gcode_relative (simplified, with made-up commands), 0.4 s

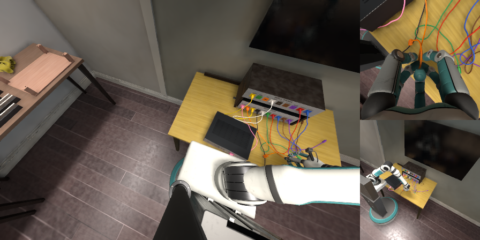R 317 -370 888, 28 33 -90, -3 -93 -35, 16, tips 0 -22 147, 21 -7 147, 3 4 141, 12 -17 93, -3 -5 141. Base. Camera -3 207 1638, 39 16 -91, 37 -93 0

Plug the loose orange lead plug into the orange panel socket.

G91 G1 X16.6 Y-21.8 Z-18.7 A-0.1 B0.0 C6.2 S15.0
